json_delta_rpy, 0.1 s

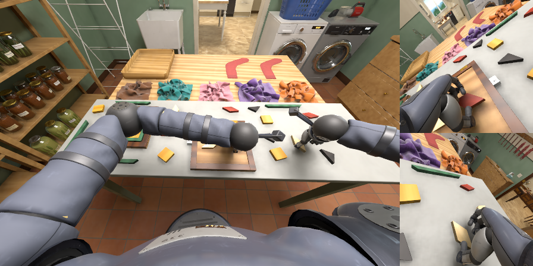R 387 -473 19, 1 0 -100, 52 -85 0, 25, tips 17 19 107, 16 74 107, 6 44 74, -10 40 66, -21 39 59. L 402 -177 37, -1 -7 -100, -99 13 0, 18, tips 17 -23 107, 17 -68 108, 6 -45 62, -10 -43 56, -22 -41 51. Camera 124 -8 502, 60 -6 -80, -11 -99 0

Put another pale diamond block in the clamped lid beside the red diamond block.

{"right": {"position": {"x": 0.6, "y": 0.6, "z": -2.9}, "grip": 0.25}, "left": {"position": {"x": 0.3, "y": 0.3, "z": -2.7}, "rotation": {"roll": 0.0, "pitch": -0.2, "yaw": 0.0}, "grip": 0.03}}
